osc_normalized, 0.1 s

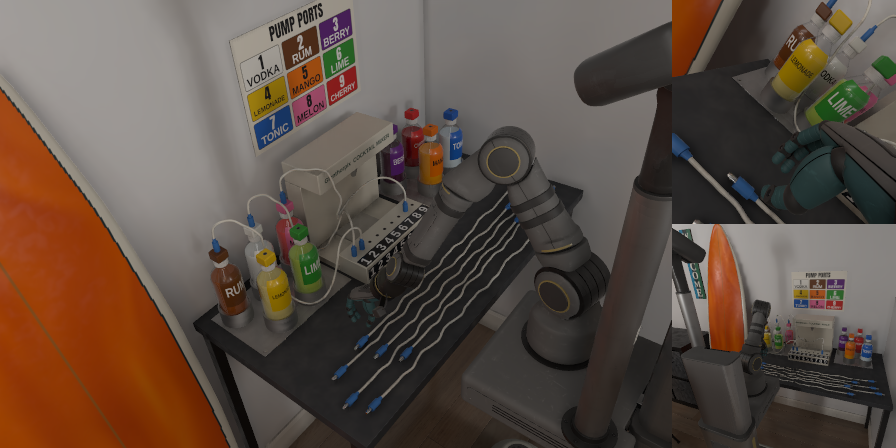R 457 144 76, 0 10 -99, 100 1 0, 24, tips 13 21 104, 20 58 105, 5 57 105. Base. Camera -172 796 1072, 56 -55 -62, -75 -65 -11

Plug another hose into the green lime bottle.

[0.006, 0.001, -0.050, 0.000, 0.000, 0.000, 0.41, 0.000, 0.000, 0.000, 0.000, 0.000, 0.000, 0.000, 0.000, 0.000, 0.000, 0.000, 0.000]
